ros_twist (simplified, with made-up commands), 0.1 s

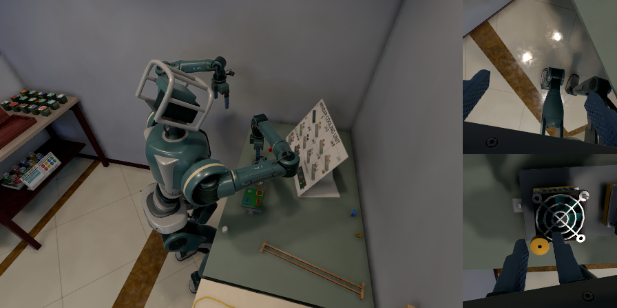R 432 -6 103, 0 -1 -100, -58 -82 0, 28. L 385 288 280, 0 0 -100, 0 -100 0, 110. Base. Camera -154 -761 1011, 35 63 -69, 86 -51 -2

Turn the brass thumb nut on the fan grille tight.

right_twist: {linear: {x: 0.000, y: 0.000, z: 0.000}, angular: {x: 0.01, y: 0.02, z: 2.08}}
right_gripper: {position: 0.028}
left_twist: {linear: {x: 0.000, y: 0.000, z: 0.000}, angular: {x: 0.00, y: 0.00, z: 0.00}}
left_gripper: {position: 0.110}
cmd_vel: {linear: {x: 0.000, y: 0.000}, angular: {z: 0.00}}
